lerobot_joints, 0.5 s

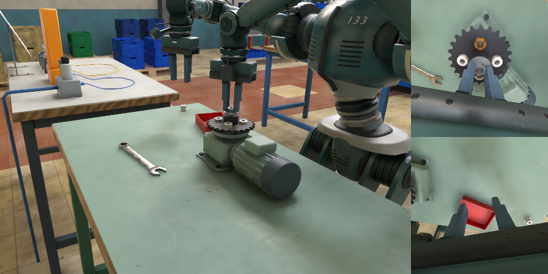R joints 112 60 -103 105 -78 93 -160, 439 -294 192, 0 0 -100, 42 -91 0, 44. L joints 124 -4 -120 91 -53 63 109, 399 -69 151, 1 0 -100, -55 84 -1, 18. Torso joints 405. Base. Camera 885 651 405, -46 -81 -37, -87 49 1
{"right_j1.pos": 112.2, "right_j2.pos": 60.2, "right_j3.pos": -103.3, "right_j4.pos": 105.5, "right_j5.pos": -78.2, "right_j6.pos": 92.9, "right_j7.pos": -160.4, "right_grip.pos": 40, "left_j1.pos": 123.7, "left_j2.pos": -3.5, "left_j3.pos": -120.0, "left_j4.pos": 90.5, "left_j5.pos": -52.6, "left_j6.pos": 62.9, "left_j7.pos": 109.0, "left_grip.pos": 16, "t1.pos": 404.9, "forward.pos": 0.0, "left.pos": 0.0, "turn_left.pos": 0.0}

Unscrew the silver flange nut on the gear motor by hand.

{"right_j1.pos": 112.2, "right_j2.pos": 60.2, "right_j3.pos": -103.3, "right_j4.pos": 105.5, "right_j5.pos": -78.2, "right_j6.pos": 92.8, "right_j7.pos": -160.4, "right_grip.pos": 40, "left_j1.pos": 128.3, "left_j2.pos": -6.2, "left_j3.pos": -124.8, "left_j4.pos": 90.5, "left_j5.pos": -45.4, "left_j6.pos": 58.7, "left_j7.pos": 140.9, "left_grip.pos": 30, "t1.pos": 405.0, "forward.pos": 0.0, "left.pos": -0.1, "turn_left.pos": 0.0}
